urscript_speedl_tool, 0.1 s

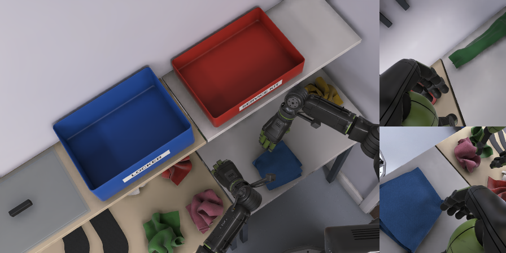R 142 1832 668, 5 100 7, -70 9 -71, 73, tips 15 3 124, 21 91 126, 4 90 125, -13 91 122, -28 92 108. L -37 1803 537, -11 98 18, 51 21 -84, 34, tips 15 -22 124, 21 -71 125, 4 -71 125, -13 -71 122, -27 -73 109. Base. Camera 1932, -9 92 37, 100 10 0

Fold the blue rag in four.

speedl(in_tool([0.002, 0.009, 0.002, -0.10, 0.09, 0.71]), a=5) # right
rq_move(62) # right
set_thumb([0.000, 0.000, 0.000]) # right
set_index([0.000, 0.000, 0.000]) # right
set_middle([0.000, 0.000, 0.000]) # right
set_ring([0.000, 0.000, 0.000]) # right
set_little([0.000, 0.000, 0.000]) # right
speedl(in_tool([-0.054, 0.011, -0.018, 0.17, -0.01, -0.06]), a=5) # left
rq_move(166) # left
set_thumb([0.000, 0.000, 0.000]) # left
set_index([0.000, 0.000, 0.000]) # left
set_middle([0.000, 0.000, 0.000]) # left
set_ring([0.000, 0.000, 0.000]) # left
set_little([0.000, 0.000, 0.000]) # left
set_base([0.000, 0.000, 0.00])
